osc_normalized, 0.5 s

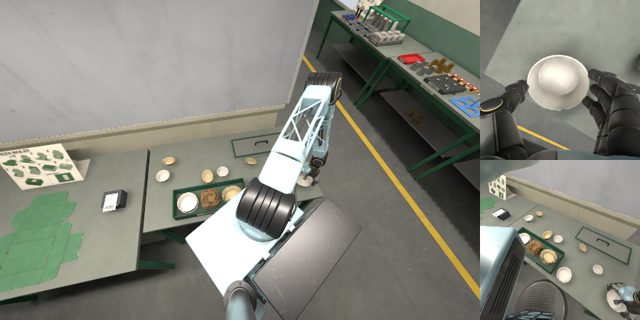R 108 -563 52, 2 0 -100, 99 14 2, 118, tips 0 -72 176, 30 59 178, 0 70 178, -30 58 178. Base. Camera -8 157 1184, 40 -35 -85, -66 -75 0

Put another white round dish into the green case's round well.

[0.004, 0.003, 0.148, 0.000, 0.000, 0.000, -0.29, 0.000, 0.004, -0.006, 0.000, -0.011, 0.000, 0.000, -0.006, 0.001, 0.000, -0.025, 0.000, 0.000, 0.000, 0.000]
